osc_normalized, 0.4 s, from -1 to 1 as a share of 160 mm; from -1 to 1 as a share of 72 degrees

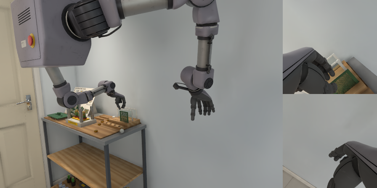R 487 -386 218, 0 0 -100, 100 0 0, 96, tips 15 -12 123, 26 105 124, 5 106 125, -16 106 122, -40 102 103. L 593 271 160, 13 -1 -99, -99 8 -13, 14, tips 15 -32 124, 22 -62 125, 5 -61 125, -11 -40 66, -27 -38 59. Base. Camera -321 -731 453, 75 65 -14, 65 -76 -4

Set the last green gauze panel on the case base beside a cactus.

[0.000, 0.000, 0.000, 0.000, 0.000, 0.000, -1.00, 0.000, 0.000, 0.000, 0.000, 0.000, 0.000, 0.000, 0.000, 0.000, 0.000, 0.000, 0.000, 0.000, 0.000, 0.000, 0.126, -0.009, -0.171, 0.000, 0.000, 0.000, 0.69, 0.000, 0.000, 0.000, 0.000, 0.000, 0.000, 0.000, 0.000, 0.000, 0.000, 0.000, 0.000, 0.000, 0.000, 0.000, 0.000, 0.000, 0.000]
